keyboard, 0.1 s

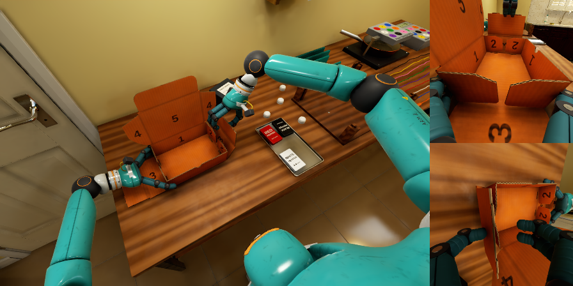R 15 517 435, -42 87 -25, -75 -49 -44, 45, tips 0 -31 129, 12 31 130, -12 32 131. L -187 595 329, 81 31 49, 52 -1 -85, 126, tips 0 92 135, 12 -89 137, -12 -86 140. Base. Camera 631, -1 82 58, 100 1 0

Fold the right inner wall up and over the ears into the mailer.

R> a11 r2 s6 i1 l1 x1
